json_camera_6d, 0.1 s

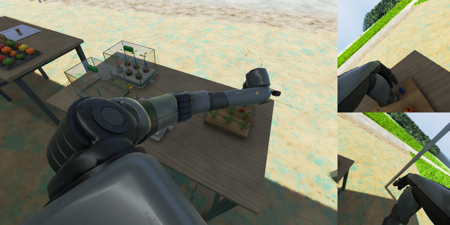R 552 102 80, 0 64 77, 78 -48 40, 96, tips 17 -13 122, 29 106 123, 6 107 125, -18 107 121. L 403 -68 791, 0 65 76, -47 68 -57, 18, tips 17 -29 124, 25 -64 125, 6 -64 125, -13 -40 67. Base. Head 52 50. Camera 1446, 0 -64 -77
{"right": {"position": [0.552, 0.102, 0.080], "rotation": [-0.622, -0.600, 0.503, 0.783, -0.476, 0.400], "gripper": 0.096, "thumb": [0.017, -0.013, 0.122], "index": [0.029, 0.106, 0.123], "middle": [0.006, 0.107, 0.125], "ring": [-0.018, 0.107, 0.121]}, "left": {"position": [0.403, -0.068, 0.791], "rotation": [0.885, 0.355, -0.302, -0.465, 0.675, -0.572], "gripper": 0.018, "thumb": [0.017, -0.029, 0.124], "index": [0.025, -0.064, 0.125], "middle": [0.006, -0.064, 0.125], "ring": [-0.013, -0.040, 0.067]}, "base": [0.000, 0.000, 0.000], "head": [0.899, 0.873]}

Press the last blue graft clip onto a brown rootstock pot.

{"right": {"position": [0.551, 0.101, 0.080], "rotation": [-0.622, -0.600, 0.503, 0.783, -0.477, 0.399], "gripper": 0.096, "thumb": [0.017, -0.013, 0.122], "index": [0.029, 0.106, 0.124], "middle": [0.006, 0.107, 0.125], "ring": [-0.018, 0.107, 0.121]}, "left": {"position": [0.405, -0.062, 0.804], "rotation": [0.882, 0.360, -0.305, -0.472, 0.672, -0.571], "gripper": 0.018, "thumb": [0.017, -0.029, 0.124], "index": [0.025, -0.064, 0.125], "middle": [0.006, -0.064, 0.125], "ring": [-0.013, -0.040, 0.066]}, "base": [0.000, 0.000, -0.001], "head": [0.898, 0.873]}
